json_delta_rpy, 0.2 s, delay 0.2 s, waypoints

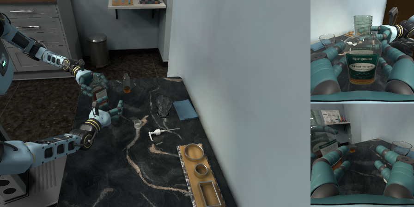R 475 -216 131, 70 71 -6, 71 -70 0, 55, tips 19 -36 131, 19 36 131, -19 36 131, -19 -36 131. L 438 -104 146, 39 -92 -10, -92 -39 1, 66, tips 19 41 131, 19 -41 131, -19 -41 131, -19 41 131. Base. Camera 356 -893 717, 32 68 -65, 92 -40 3

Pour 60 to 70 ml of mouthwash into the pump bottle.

{"right": {"position": {"x": 45.8, "y": 114.2, "z": -46.1}, "rotation": {"roll": -1.3, "pitch": 1.3, "yaw": -0.3}, "grip": 0.50, "thumb": {"thumb_x": 0.0, "thumb_y": -0.7, "thumb_z": 0.5}, "index": {"index_x": 0.0, "index_y": 0.7, "index_z": 0.6}, "middle": {"middle_x": 0.0, "middle_y": 0.7, "middle_z": 0.6}, "ring": {"ring_x": 0.0, "ring_y": -0.7, "ring_z": 0.6}}, "left": {"position": {"x": 12.6, "y": 123.2, "z": 20.2}, "rotation": {"roll": 0.0, "pitch": -0.2, "yaw": 4.0}, "grip": 0.46, "thumb": {"thumb_x": -0.1, "thumb_y": -16.5, "thumb_z": -1.7}, "index": {"index_x": 0.0, "index_y": 26.5, "index_z": -4.1}, "middle": {"middle_x": 0.0, "middle_y": 26.5, "middle_z": -4.1}, "ring": {"ring_x": 0.0, "ring_y": -25.7, "ring_z": -4.0}}}
